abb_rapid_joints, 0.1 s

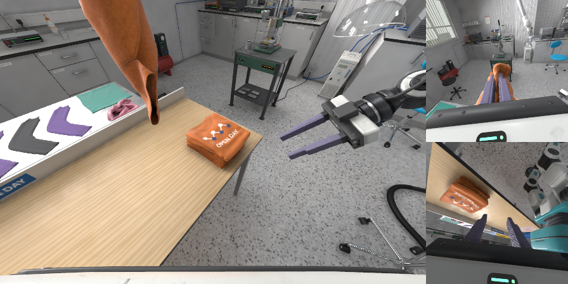R joints 89 76 -89 105 -46 69 -72, 415 -222 227, 0 74 -67, -100 -2 -2, 58. L joints 133 48 -65 101 87 -81 40, 475 158 694, 88 -36 -31, -38 -92 0, 10. Torso joints 381. Base. Head 0 49. Camera 148 0 547, 66 0 -75, 0 -100 0
T_ROB_R: MoveAbsJ [88.6,76.5,-89.2,104.7,-45.8,69.4,-72.4], vmax, fine, tool0;
T_ROB_R: g_MoveTo 57.7;
T_ROB_L: MoveAbsJ [132.9,48.1,-64.7,101.0,87.2,-81.1,40.5], vmax, fine, tool0;
T_ROB_L: g_MoveTo 9.9;
Set_torso [380.6];
Set_base [0.0,0.0,0.0];
Set_head [-0.1,48.8];

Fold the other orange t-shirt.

T_ROB_R: MoveAbsJ [88.0,77.7,-89.2,105.6,-44.9,68.5,-72.3], vmax, fine, tool0;
T_ROB_L: MoveAbsJ [132.9,46.0,-64.1,101.7,87.5,-80.9,42.2], vmax, fine, tool0;
T_ROB_L: g_MoveTo 6.6;
Set_head [0.0,48.7];
